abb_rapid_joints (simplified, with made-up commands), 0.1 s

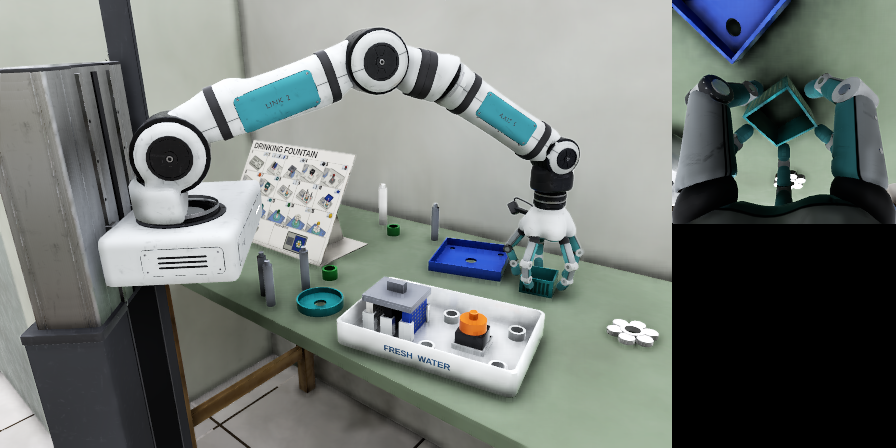R joints -12 64 59 0 57 44, 743 143 36, 0 0 -100, 84 -54 0, 85, tips 0 -51 146, 48 -15 146, 30 41 146, -30 41 146, -48 -16 147. Torso joints 689. Base. Camera 310 -798 506, 1 94 -34, 100 -2 -4
MoveAbsJ [-11.8,63.8,59.2,-0.1,56.6,44.4], v10, fine, tool0;
g_MoveTo 85.5;
Set_thumb [0.0,-50.7,146.4];
Set_index [48.1,-15.5,146.3];
Set_middle [29.9,41.3,146.4];
Set_ring [-29.8,40.8,146.5];
Set_little [-48.3,-15.7,146.8];
Set_torso [688.6];
Set_base [0.0,0.0,0.0];

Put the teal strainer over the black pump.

g_MoveTo 69.0;
Set_thumb [0.0,-41.0,146.4];
Set_index [38.9,-13.0,146.3];
Set_middle [24.3,33.1,146.4];
Set_ring [-23.7,32.7,146.5];
Set_little [-39.1,-12.7,146.8];
Set_base [0.2,0.0,0.0];
